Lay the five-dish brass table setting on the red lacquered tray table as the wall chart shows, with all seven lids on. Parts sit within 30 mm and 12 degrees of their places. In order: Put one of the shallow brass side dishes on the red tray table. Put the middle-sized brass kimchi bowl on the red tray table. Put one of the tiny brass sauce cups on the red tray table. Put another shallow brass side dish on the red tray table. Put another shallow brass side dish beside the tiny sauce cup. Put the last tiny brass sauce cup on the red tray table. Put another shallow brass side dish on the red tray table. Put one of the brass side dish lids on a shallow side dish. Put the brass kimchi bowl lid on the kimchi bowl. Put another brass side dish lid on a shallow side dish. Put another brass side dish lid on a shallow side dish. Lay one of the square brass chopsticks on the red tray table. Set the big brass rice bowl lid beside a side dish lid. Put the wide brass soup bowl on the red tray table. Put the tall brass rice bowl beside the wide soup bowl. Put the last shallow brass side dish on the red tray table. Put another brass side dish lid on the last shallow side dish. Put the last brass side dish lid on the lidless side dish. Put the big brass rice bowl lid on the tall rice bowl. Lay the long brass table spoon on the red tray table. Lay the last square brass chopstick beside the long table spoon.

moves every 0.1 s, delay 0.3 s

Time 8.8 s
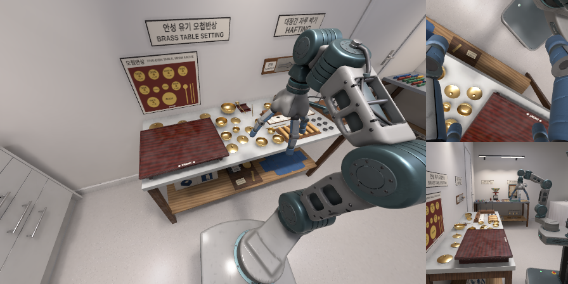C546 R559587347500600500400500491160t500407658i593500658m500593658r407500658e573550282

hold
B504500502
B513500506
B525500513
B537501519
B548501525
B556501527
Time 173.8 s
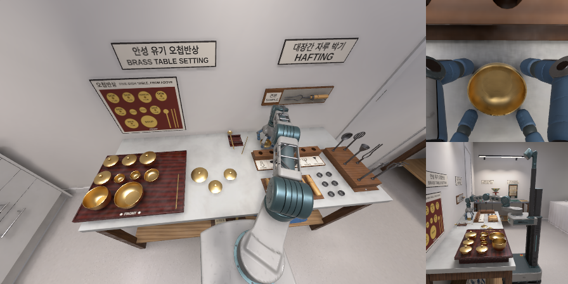C546 R597688430500600500423500564089t500446658i554500657m500554657r446500657e578608362

Rt500502500r502500500
Rt500506499i491500499m500491499r509500499
R500500500t500510498i485500497m500485497r515500497
Rt500511497i483500496m500484496r516500496
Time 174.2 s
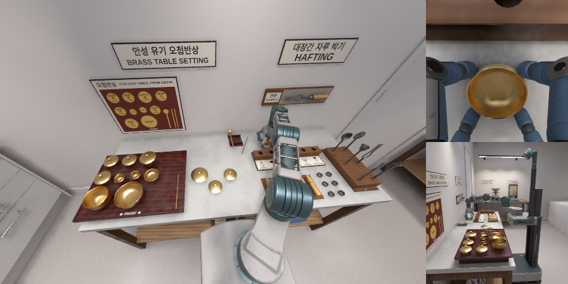C546 R597688431500600500423500564078t500452657i549500657m500548657r452500657e578608362

hold
Rt500508498i486500497m500487497r512500497
R497495499t500507499i488500498m500489498r511500498
R492487498
R480479494r510500498e496477491
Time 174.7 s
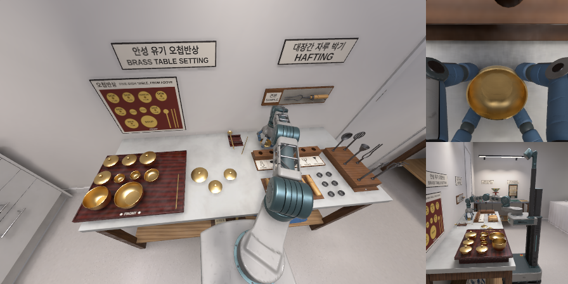C546 R597688431500600500423500564072t500454657i546500657m500545657r455500657e578608362

R465476490
R455477486t500506499i489500498m500490498
R450481486r509500498
R448485485i490500498
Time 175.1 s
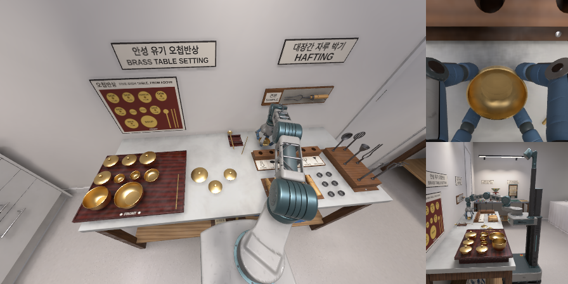C546 R589682428500600500423500564073t500454657i546500657m500545657r455500657e576599359

R448487485m500491498
R448488484500499501500
R447489485e478484489
R447490485e478489490
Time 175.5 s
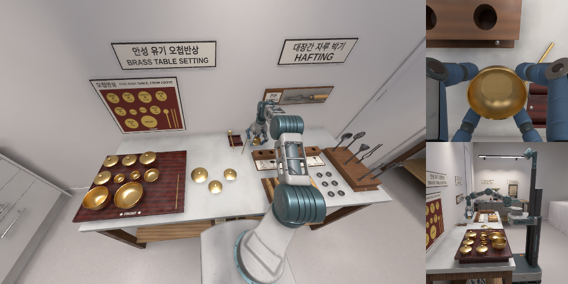C546 R568675422501600501423500564073t500454657i546500657m500545657r455500657e567587353

R447491485
R447492484499500500500
R447493484
R447493485
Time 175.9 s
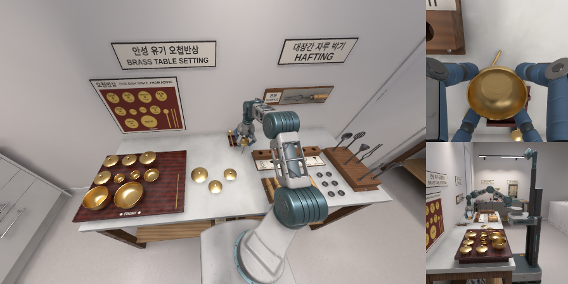C546 R546671416500600501423499563073t500454657i546500657m500545657r455500657e558581349

R447493485
R447494485
R446495485500499500500e474499494
R447495484e474502495
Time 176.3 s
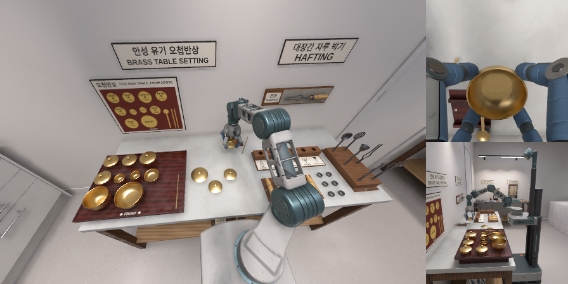C546 R523668409500600500423500563073t500454657i546500657m500545657r455500657e547577346

R447496484
R447496485
R446497485
R447497485500499501500
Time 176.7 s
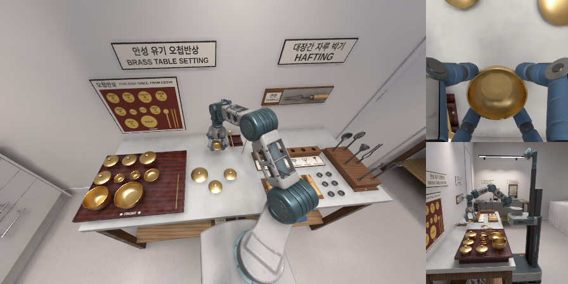C546 R501666403501600500422500563073t500454657i546500657m500545657r455500657e535577344

R447497485
R447498485
R446499484e466510499
R446500484e466511498
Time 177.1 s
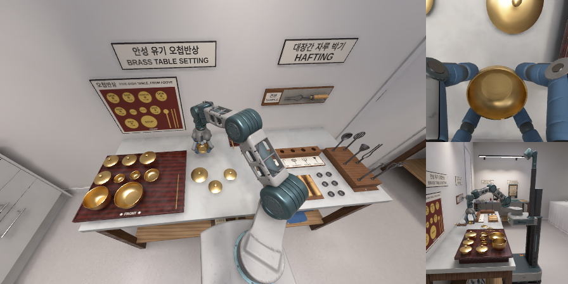C546 R478665396500600500422500562073t500454657i546500657m500545657r455500657e522578343

R447501485e464512499
R447502485e463514499
R447505484
R452507485
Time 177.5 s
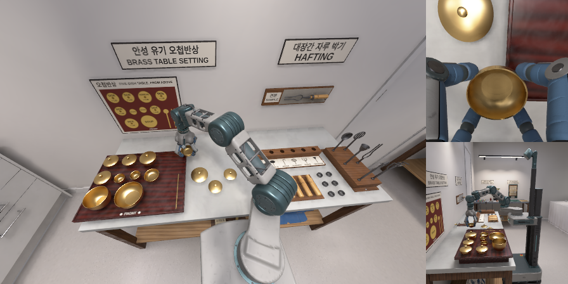C546 R456665390500600500422500562073t500454657i546500657m500545657r455500657e508582343

R458511488
R471513492
R487513497
R498509500t500503500i495500499m500495499r504500499
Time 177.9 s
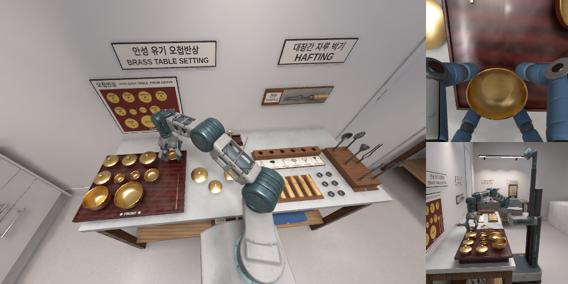C546 R436668384500600500422500562073t500454657i546500657m500545657r455500657e493588342

R501505500t500499500i499500500m500499500r499500500
Rt500498500i502500500m500502500r498500500
Rt500496500i504500500m500504500r496500500
R500501500t500492500i509500500m500509500r492500500
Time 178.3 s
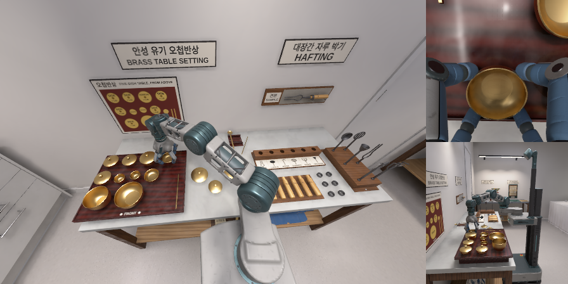C546 R432672383500600500422500562074t500453657i547500657m500546657r454500657e489591342

Rm500509500r492500500
Rt500496500i505500500m500506500
R500498500
R501489500
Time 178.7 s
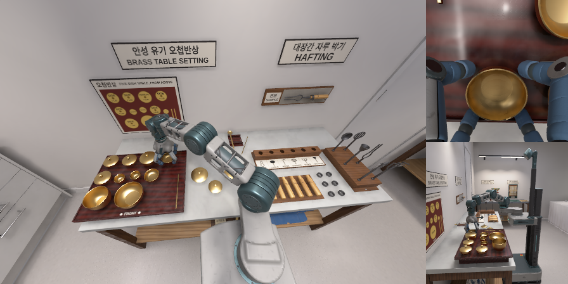C546 R432672383500600500422500562088t500446657i554500657m500553657r447500657e489591342

R505480499
R521475497500499500500
R537477494t500506500i494500500m500494500r506500500
R550484492500499500500t500512500i488500500m500488500r512500500
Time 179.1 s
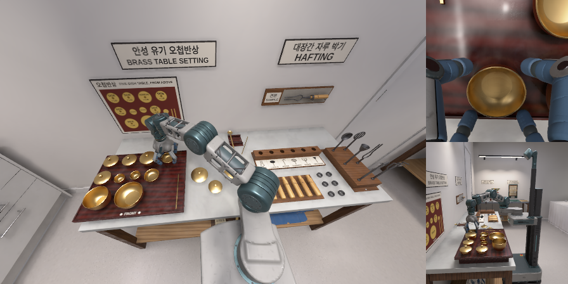C546 R433668383500600500422500562091t500445657i555500657m500555657r445500657e491589341

R554493491t500512500i488500500m500488500e545478489
R555499491499498499500t500512500i488500500m500488500r512500500e544483489
R555502491t500512500i488500500m500488500r511500500e541484489
R555505491t500512500i488500500m500488500r511500500e541484487
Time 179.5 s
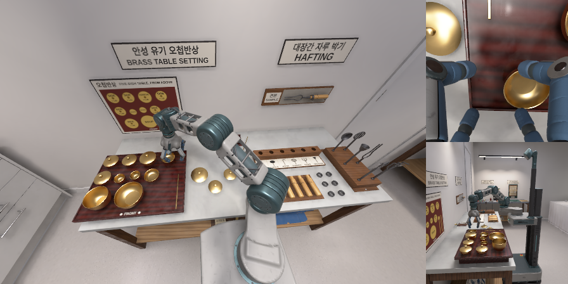C546 R451661380499600501421499561073t500455657i546500657m500546657r453500657e507578337

R554507491500499500500t500512500i488500500m500488500r511500500e538486487
R554507491t500510500i488500500m500488500r511500500e537487486
R555508491499498500500t500505500i495500500m500495500r510500500
R554510491t500503500i495500500m500495500r504500500
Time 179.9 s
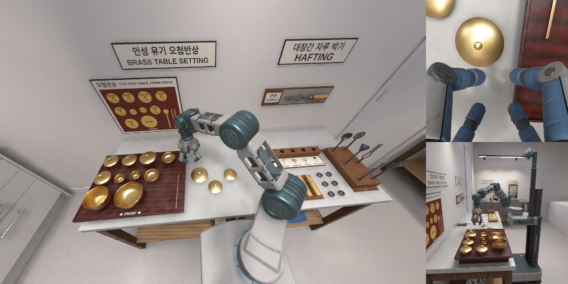C546 R474664376500600501420499559045t500469657i533500657m500533657r466500657e524571331

R554511491t500501500i499500500m500499500
R553511491500499499500t500504499i494500498m500494498r503500499
R553512491t500501500i499500500m500499500r502500500
R553514491500499500500t500503499i494500498m500494498r506500498
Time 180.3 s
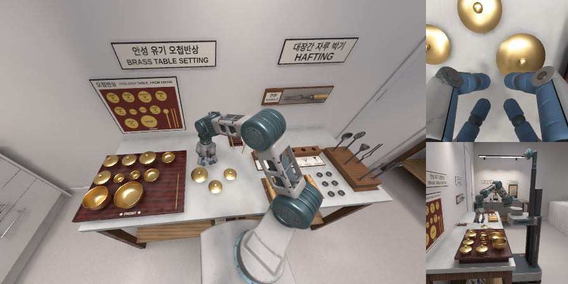C546 R497667372499600500418499558032t500475657i526500657m500526657r473500657e539566326

R551515492499499500500t500499501i501500501m500501501r501500501
R543514493e520501492
R531512495500499499500r498500501
R516508497t500499500
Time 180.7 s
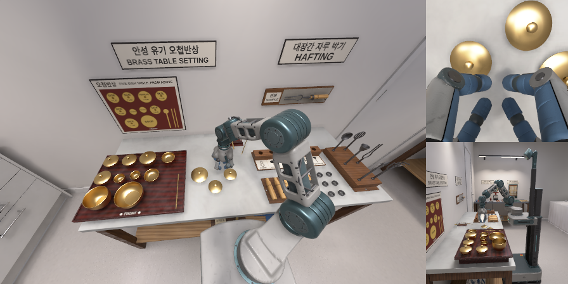C546 R519673369499600500417499556026t500477657i522500656m500522656r477500656e550564321

hold
hold
hold
hold
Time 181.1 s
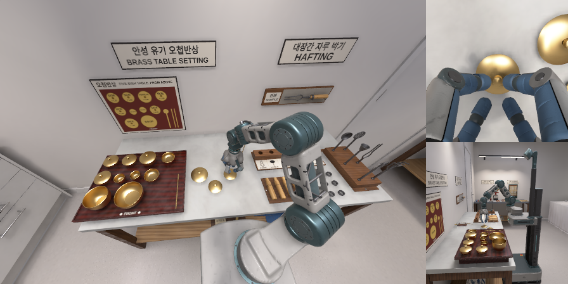C546 R527677367500600500417500556030t500476658i524500657m500524657r475500657e554564320

R500508500
R499515500
R499519500
R499518500t500505500i495500500m500495500r504500500
R500515500
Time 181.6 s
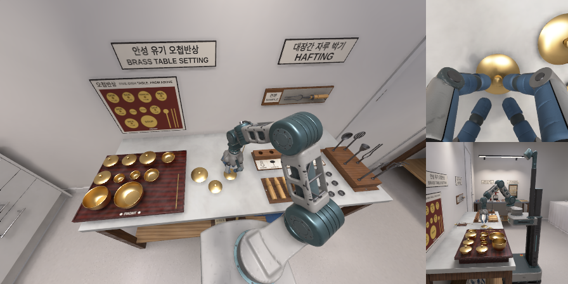C546 R527679367500600500417500556030t500475658i524500657m500524657r475500657e553566321

R500511500t500505500i495500500m500495500r504500500
Rt500505500i495500500m500495500r505500500
Rt500505500i495500500m500495500r505500500
Rt500505500i495500500m500495500
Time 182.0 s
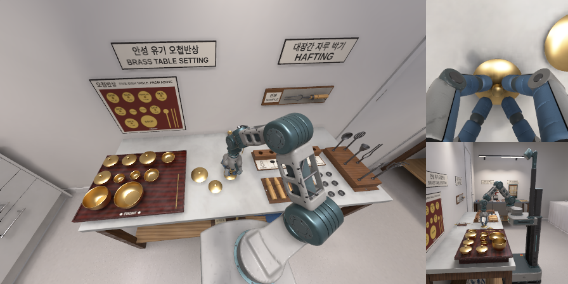C546 R527686367500600500417500556022t500480658i520500658m500521657r478500657e551568324

Rt500506500i495500500m500495500r505500500
Rt500501500i499500500m500500499r505500500
Rt500500499i500500499m500500499r502500500
R500501500t500507496i490500495m500489495r508500496
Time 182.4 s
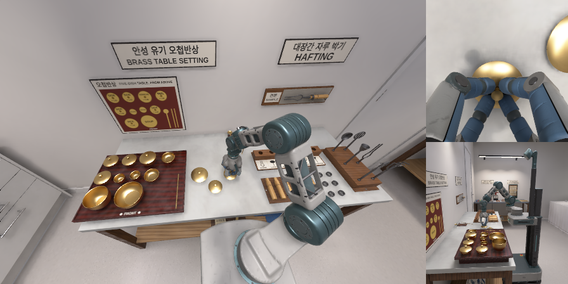C546 R527686367500600500417500556013t500484658i516500658m500516658r483500657e551569325

Rt500513493i481500490m500481491r515500491
hold
R496497501
R487492502
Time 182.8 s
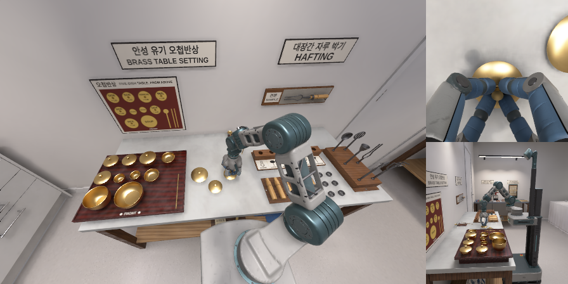C546 R527686367500600500417500556011t500485658i515500658m500515657r485500658e551569325

R474486505500499500500
R462482507
R454480508500499500500t500513494i481500490m500481490r516500491
R451479508500498500500t500514493i479500488m500479488r519500489
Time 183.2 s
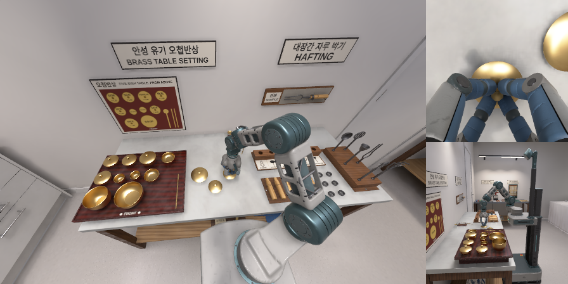C546 R523684368500600500417500556010t500486657i515500657m500515658r486500657e549568325

R450480509t500516492i477500486m500477486r521500487e477504506
R450481509500498500500e476507507
R450481509
R449481508500499501500
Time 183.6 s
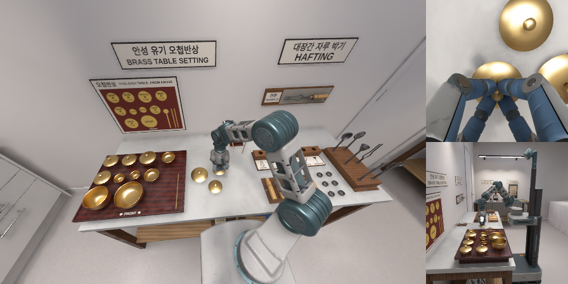C546 R504676371500600500416500553010t500486657i515500658m500515658r486500657e540568327

R449482508500499501500
R449483509500498500500
R449483509
R449484509500498500500
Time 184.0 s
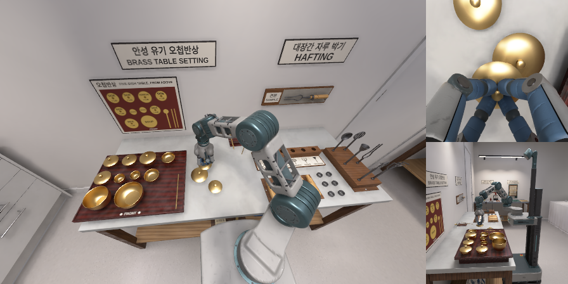C546 R483668375500600500415500552009t500486657i514500657m500515657r486500657e528571331

R449485509
R448486509
R447488509501498500500e460520509
R447490509e457521509
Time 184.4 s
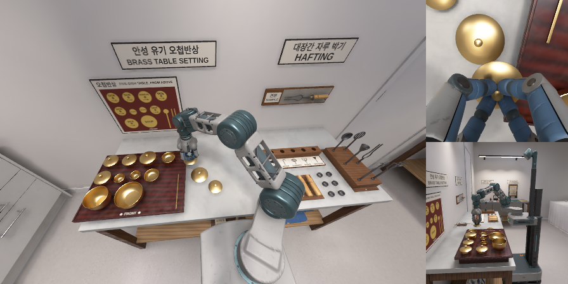C546 R462661378500600499413501550009t500486657i514500657m500515657r486500657e513575336

R455497507
R465505506500499501500
R479508504
R492504502
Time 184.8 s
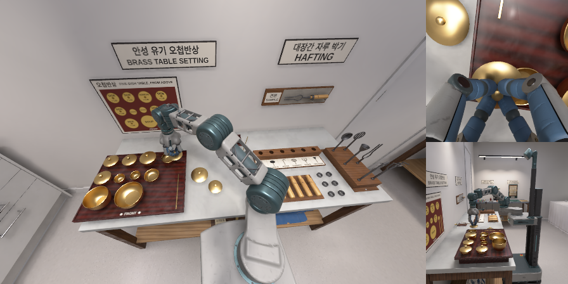C546 R440657382501600500412501548009t500486657i514500657m500515657r486500657e495584340

hold
hold
R500500500
R500501500
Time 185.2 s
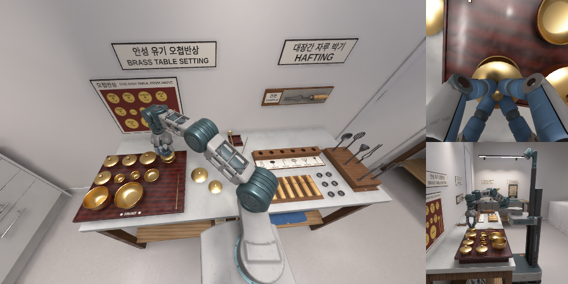C546 R432659383500600499412500548009t500486657i514500657m500515657r486500657e490587341

R500505499
R500509498m501477486
R500511498m501477486
R500510499m501477486
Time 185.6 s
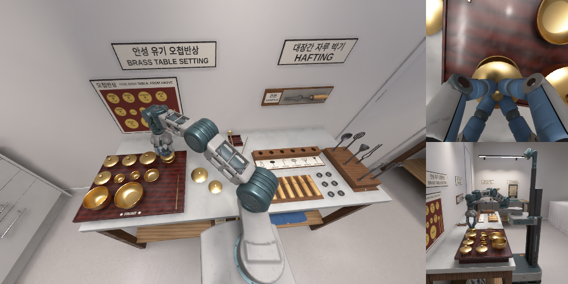C546 R432659383500600500412500547009t500486657i514500657m500515657r486500657e490587341

R501508500m501477486
R501507501m501477486
Rm501477486
R500502500m502477486
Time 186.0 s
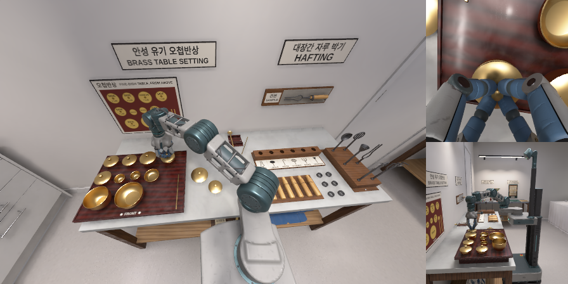C546 R432664383500600500412500547009t500486657i514500657m500515657r486500657e490588341

Rt500513493i480500489m502480489r517500490
Ri479500488m502479488r519500489
Rt500515491i477500486m502477486r521500487
Rt500508496i488500494m501488494r511500494
Rt500500501i501500500m500501500r499500500
Rt500498500i502500500m500502500r498500500
Rt500496500i504500500m500504500r496500500
R500501500t500491499i508500499m500508499r492500499
Rt500490500i509500500m500509500r492500500
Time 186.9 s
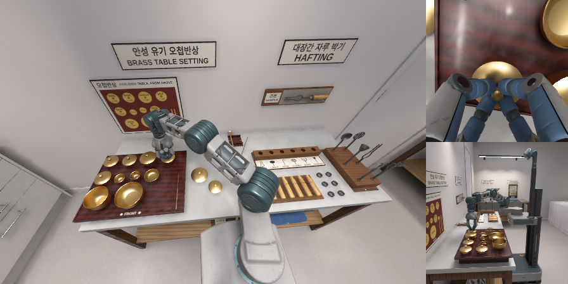C546 R432665383500600500412500547013t500485658i516500658m500517658r484500657e490588342

Rt500491500m500509500r495500501
Rt500497500i503500500m500504500r498500501
Rt500501500i499500500m500499500
hold
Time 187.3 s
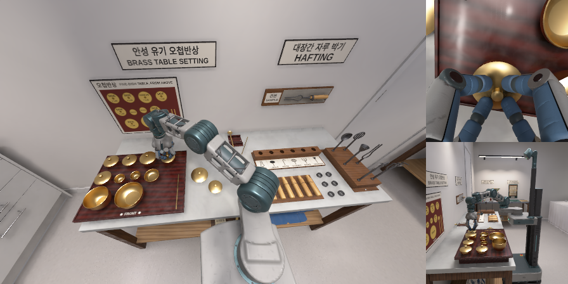C546 R432665383500600500412500547031t500475657i524500657m500525657r477500657e490589342

R501494499i499500500
R502485499t500501500
R510478495500499500500
R524478488
R537484481500498500500t500499500i501500500m500501500r499500500
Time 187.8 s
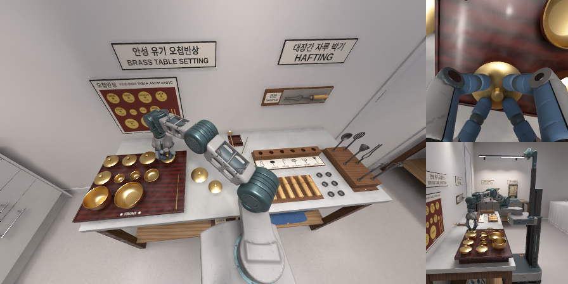C546 R432664383500600500412500547029t500476657i524500657m500524657r476500658e491587341

R545493478e545479482
R548502476500498500500e544480481
R549507476e542482481
R548510475499498499500
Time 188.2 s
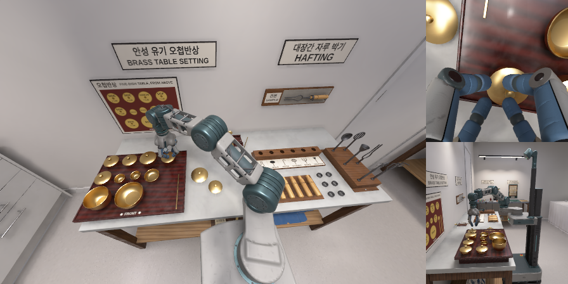C546 R443656377500600500411499545029t500476657i524500657m500524657r476500658e504578335

R547513476499498499500
R547515477499498500500
R547515477499498500500
R547516477500498500500
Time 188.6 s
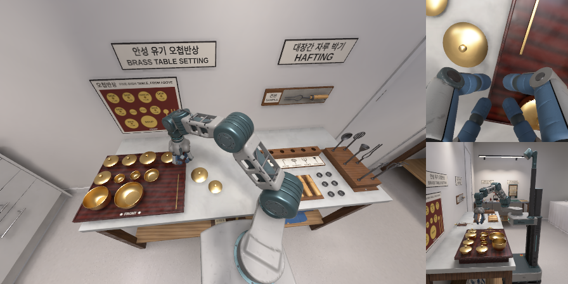C546 R463660367500600501410500543030t500475657i525500657m500525657r475500658e521570327

R545517477500498499500
R545519477499498499500
R545520477499498500500
R540519480
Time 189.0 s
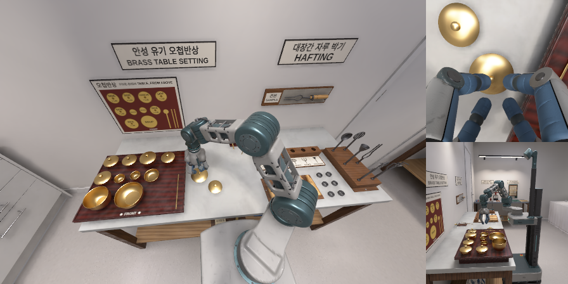C546 R483666357499600501409499541030t500475657i525500657m500525657r475500658e535564319

R530517485500499500500
R518513491
R508507496
hold
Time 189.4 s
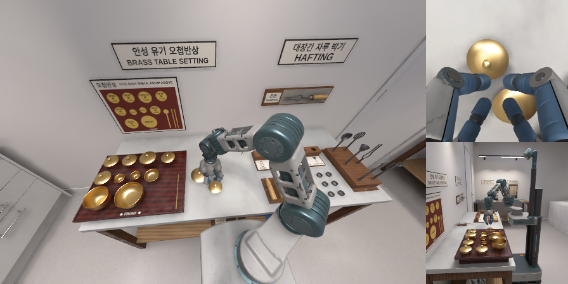C546 R500675349499600500408499539030t500475657i525500657m500525657r475500658e543562313

hold
hold
R500507500
R500515500e494508505
R499519500e492511506
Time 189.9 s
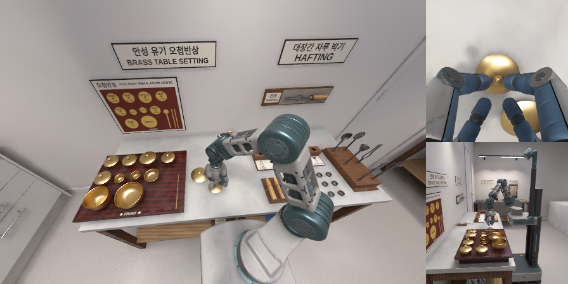C546 R504677347500600500408500538030t500475657i525500657m500525657r475500658e543562313

R499518500t500505500i495500500m500495500r506500500e492511506
R500515500
R500511500t500505500i495500500
R501506500t500505500i495500500m500495500r506500500
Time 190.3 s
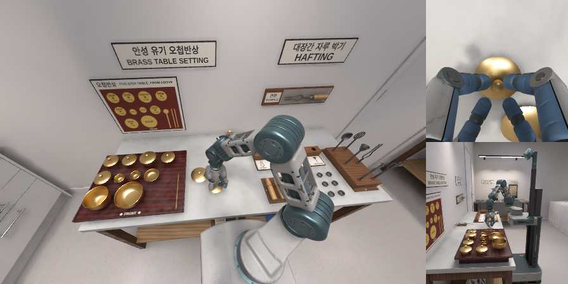C546 R503683347500600500408500538030t500475657i524500657m500525657r475500658e540565315

Rt500505500i495500500m500495500r506500500
R500500500t500505500i495500500m500495500r506500500
Rt500505500i500500499m500495500r506500500
Rt500501499i498500499m500499499r502500499
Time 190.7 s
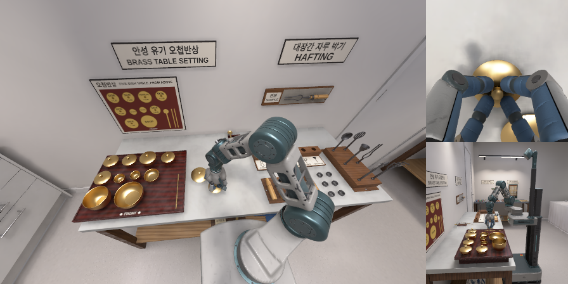C546 R504687347500600500408500538018t500482657i519500658m500519657r482500658e539567316

Rt500506497i489500495m500491496r509500495
Rt500511493i480500490m500483490r517500489
Ri482500491m500484491r516500490
Rr516500491
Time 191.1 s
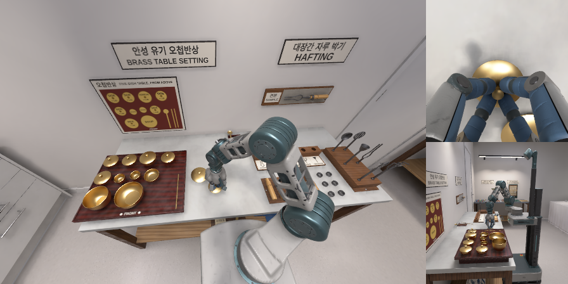C546 R503687347500600500408500538013t500484658i518500658m500516658r486500658e539567316

R499494500
R498485500i482500491m500484491r516500491
R492474501500499500500t500511495i482500490
R482465502i481500490r517500491
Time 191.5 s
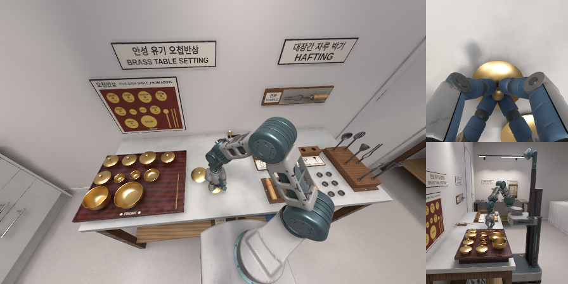C546 R503687347500600500408500538010t500486657i516500657m500515657r487500657e539566316

R470462503t500512493i479500488m500481489r519500489
R461466503500499499500t500514493i477500487m500479488r521500488
R455473503500498499500t500514492m500479487r521500487
R452478504500498500500
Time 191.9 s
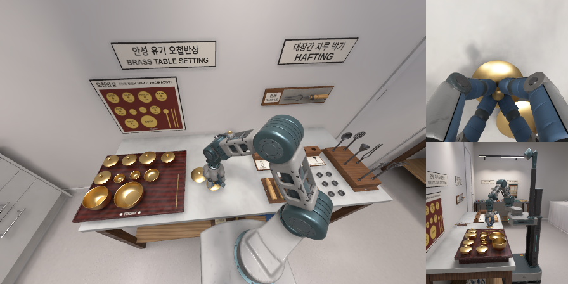C546 R498675347499600500407499537010t500486657i516500657m500515657r487500657e541562313

R450482504500498500500e472510509
R449485504500498500500
R449489504500498500500
R448491505500498501500
